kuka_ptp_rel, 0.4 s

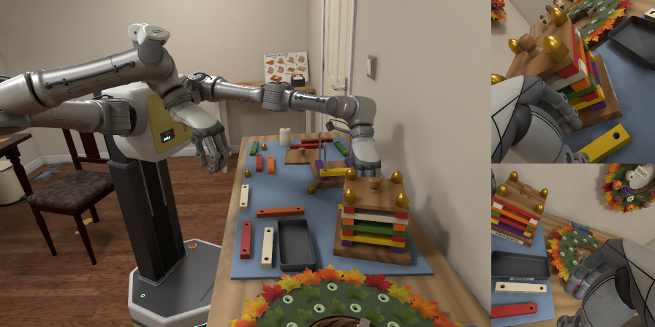R joints 97 95 -75 114 -95 75 -126, 544 -340 259, 0 0 -100, 98 -17 0, 30, tips 15 27 134, 25 74 136, 7 73 136, -11 75 132. L joints 85 16 -56 39 91 -63 -28, 831 -34 82, -1 0 -100, -46 89 0, 30, tips 15 -27 134, 25 -74 135, 6 -74 135, -11 -75 131. Torso joints 648. Base. Camera 954 -881 558, -46 78 -42, 88 47 -8

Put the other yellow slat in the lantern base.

R: GRIP(29.7)
L: PTP_REL {A1 -0.55, A2 -1.55, A3 0.22, A4 -2.67, A5 -0.29, A6 0.93, A7 -1.46}
L: GRIP(29.6)
